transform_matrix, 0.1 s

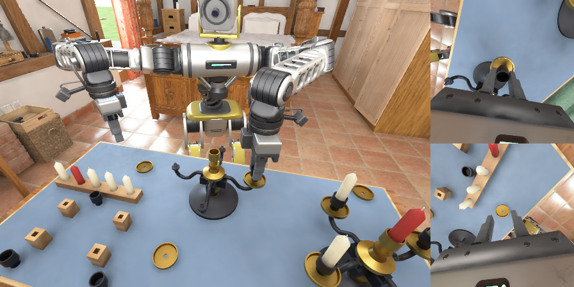R 370 -340 165, 0 0 -100, -88 -48 0, 38. L 545 26 149, 0 -1 -100, 100 -8 0, 27. Base. Camera 889 -120 488, -80 10 -59, 12 99 1
right matrix: 0.483 -0.876 -0.001 0.370 -0.876 -0.483 0.003 -0.340 -0.003 -0.001 -1.000 0.165; gripper: 0.038
left matrix: 0.080 0.997 0.000 0.545 0.997 -0.080 -0.007 0.026 -0.007 0.001 -1.000 0.149; gripper: 0.027
base: 0.000 0.000 0.000

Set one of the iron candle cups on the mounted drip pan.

right matrix: 0.483 -0.876 -0.001 0.370 -0.876 -0.483 0.002 -0.340 -0.002 0.000 -1.000 0.165
left matrix: 0.532 0.847 0.001 0.546 0.847 -0.532 0.005 0.031 0.005 -0.002 -1.000 0.149; gripper: 0.000
